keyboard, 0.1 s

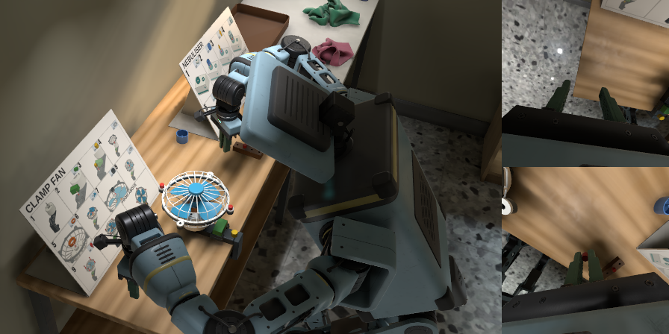R 15 1176 1347, 0 100 1, -54 -1 84, 11. L -165 1152 816, -1 100 0, 34 0 94, 53. Base. Camera 1303, 5 68 73, 100 -8 0

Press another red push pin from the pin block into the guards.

R> a5 r6 s15 q4 x11
